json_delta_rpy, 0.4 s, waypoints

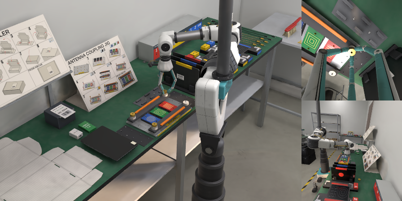R 401 -417 53, 0 0 -100, -13 -99 0, 22, tips 0 -17 199, 16 7 199, -15 9 199. Base. Camera -358 1534 1368, 33 -77 -55, -92 -40 0

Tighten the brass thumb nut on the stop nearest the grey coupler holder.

{"arm": {"position": {"x": -0.3, "y": 0.5, "z": -0.4}, "rotation": {"roll": 0.0, "pitch": 0.1, "yaw": -64.5}, "grip": 0.04, "thumb": {"thumb_x": 0.0, "thumb_y": 4.5, "thumb_z": -1.2}, "index": {"index_x": -8.5, "index_y": -1.5, "index_z": -2.0}, "middle": {"middle_x": 7.0, "middle_y": -4.8, "middle_z": -2.2}}, "base": {"forward": 0.1, "left": 0.1, "turn_left": 0.0}}
